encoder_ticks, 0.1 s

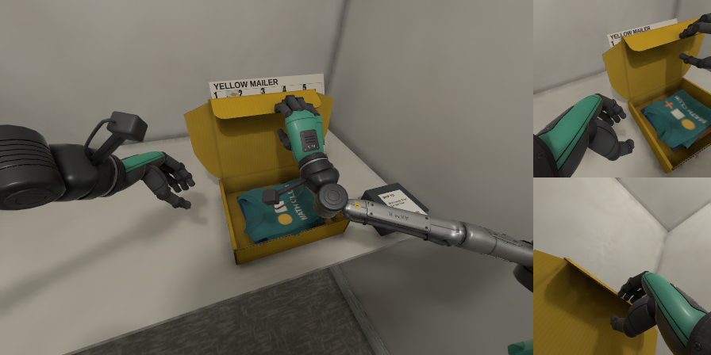R joints 55 56 -67 125 -54 -57 103, 571 -113 261, 96 15 -25, 25 5 97, 38, tips 15 21 124, 20 73 126, 4 74 125, -12 74 121, -27 76 109. L joints 63 66 -51 138 57 -69 82, 440 100 185, 2 -47 -88, -100 -7 1, 41, tips 15 -19 124, 21 -75 125, 4 -75 125, -13 -75 122, -27 -77 110. Torso joints 223. Base. Head -9 34. Camera 152 -13 478, 72 -12 -68, -15 -99 2
2669,2683,1282,3472,1437,1396,3221,38,15,21,124,20,73,126,4,74,125,-12,74,121,-27,76,109,2767,2800,1469,3620,2702,1266,2982,41,15,-19,124,21,-75,125,4,-75,125,-13,-75,122,-27,-77,110,223,0,0,2048,1951,2440

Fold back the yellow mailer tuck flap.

2677,2685,1291,3480,1459,1399,3206,37,15,21,124,20,71,125,4,74,126,-12,73,121,-27,76,109,2767,2799,1468,3619,2702,1266,2982,41,14,-19,124,21,-75,125,4,-74,125,-13,-75,122,-27,-77,110,223,0,0,2048,1951,2440
